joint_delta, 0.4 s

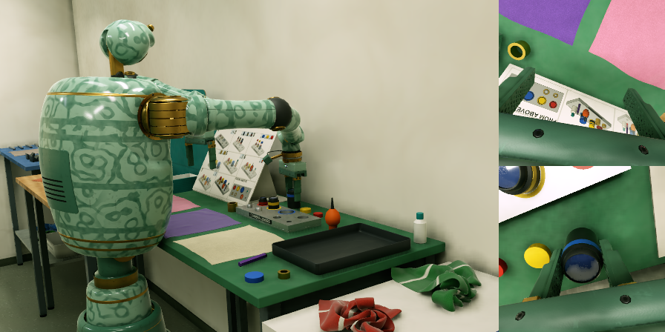R joints 95 20 -111 61 -105 83 -144, 593 -169 892, 0 0 -100, 33 94 0, 43. L joints 114 30 -110 111 125 -88 103, 431 108 1004, 1 -1 -100, 0 100 -1, 110. Torso joints 335. Base. Camera -801 -1448 1336, 67 72 -17, 72 -69 -5

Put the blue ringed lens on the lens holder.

R549525499550505535502490 B500500500
